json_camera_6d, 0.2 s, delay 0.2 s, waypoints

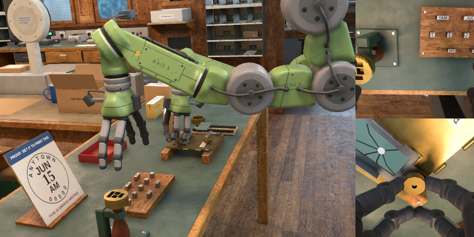R -12 67 1348, -13 97 21, 42 25 -87, 18, tips 19 -17 147, 18 17 147, -18 6 143, -18 -7 143. L -121 76 947, 7 95 30, 33 -31 89, 126, tips 18 74 147, 18 -74 147, -18 -74 147, -18 74 147. Base. Camera 535, -7 -95 -30
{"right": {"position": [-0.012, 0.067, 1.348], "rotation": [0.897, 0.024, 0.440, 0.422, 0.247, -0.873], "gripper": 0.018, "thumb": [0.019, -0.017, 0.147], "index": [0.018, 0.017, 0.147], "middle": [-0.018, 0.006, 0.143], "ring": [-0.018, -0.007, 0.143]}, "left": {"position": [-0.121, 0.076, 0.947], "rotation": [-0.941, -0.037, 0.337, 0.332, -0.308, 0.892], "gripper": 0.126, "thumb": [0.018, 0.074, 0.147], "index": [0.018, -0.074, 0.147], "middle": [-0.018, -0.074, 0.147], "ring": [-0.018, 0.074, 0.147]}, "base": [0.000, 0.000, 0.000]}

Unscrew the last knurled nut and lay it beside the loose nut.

{"right": {"position": [0.001, 0.069, 1.339], "rotation": [0.169, -0.091, 0.981, 0.985, -0.015, -0.171], "gripper": 0.004, "thumb": [0.019, -0.011, 0.144], "index": [0.018, 0.009, 0.144], "middle": [-0.018, 0.009, 0.144], "ring": [-0.018, -0.011, 0.144]}, "left": {"position": [-0.121, 0.076, 0.947], "rotation": [-0.941, -0.038, 0.337, 0.332, -0.307, 0.892], "gripper": 0.126, "thumb": [0.018, 0.074, 0.147], "index": [0.018, -0.074, 0.147], "middle": [-0.018, -0.074, 0.147], "ring": [-0.018, 0.074, 0.147]}, "base": [0.000, 0.000, 0.000]}
